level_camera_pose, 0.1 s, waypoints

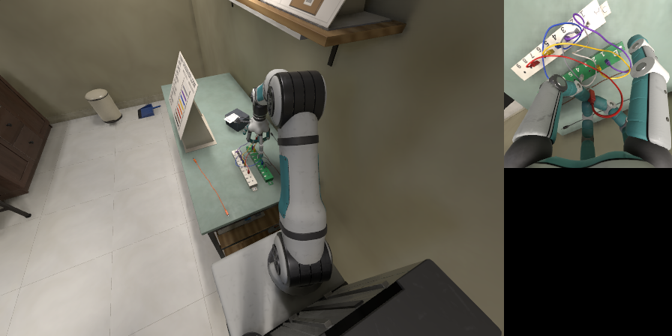R 29 647 690, -3 100 1, 88 2 47, 3, tips 0 -10 132, 89 -29 145, 8 10 133, -4 4 129, -89 -29 145. Base. Head -25 51. Camera 780, 0 78 63, 100 0 0
R507662423497600501588502547003t500500500i500500500m500500500r500500500l500500500 B500500500 E500500

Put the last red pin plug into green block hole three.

R507675423497600502588502548000t500505497i500499500m494492492r504501499 B500499500 E501500
